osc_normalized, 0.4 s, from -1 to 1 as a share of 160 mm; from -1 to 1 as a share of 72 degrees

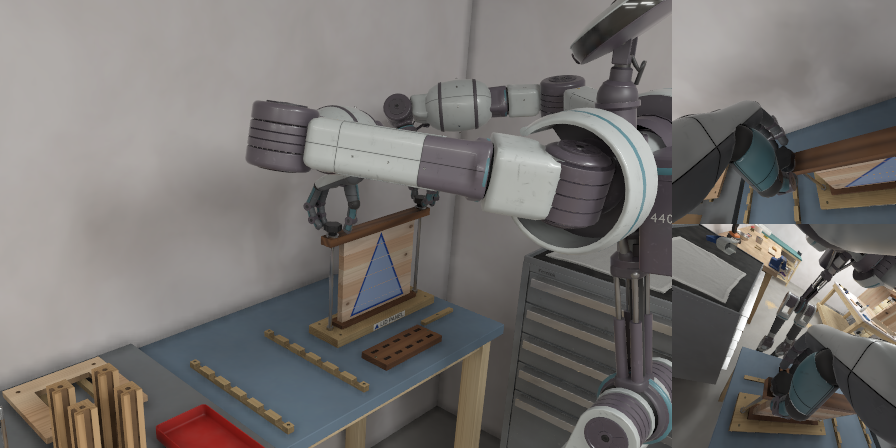R 658 -268 320, 0 1 -100, -95 31 0, 51, tips 21 22 153, 30 94 154, 6 94 154. L 665 79 319, 1 -1 -100, -97 -25 -1, 52, tips 22 -22 153, 30 -94 154, 6 -94 155. Base. Camera -467 1262 894, 65 -68 -33, -72 -70 3

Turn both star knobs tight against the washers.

[0.000, 0.000, 0.000, 0.000, 0.000, 0.000, 0.45, 0.001, 0.071, 0.000, 0.000, -0.065, 0.000, 0.000, -0.048, 0.000, 0.000, 0.000, 0.000, 0.000, 0.000, 0.000, 0.45, -0.003, -0.068, 0.000, 0.000, 0.071, 0.000, 0.000, 0.058, 0.000, 0.000, 0.000, 0.000]
